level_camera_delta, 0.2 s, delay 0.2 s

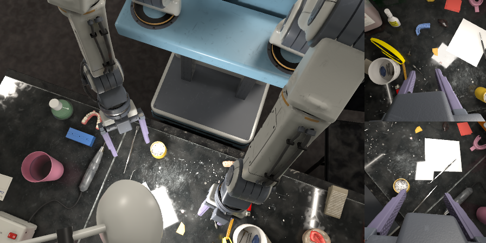R -141 758 143, 8 90 -43, -90 -12 -41, 80. L 68 736 -36, -19 94 -28, -90 -5 43, 41. Camera 877, 0 96 26, 100 0 0

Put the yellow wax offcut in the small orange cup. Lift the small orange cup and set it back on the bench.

R526527511487467479500 L454558473487501504500
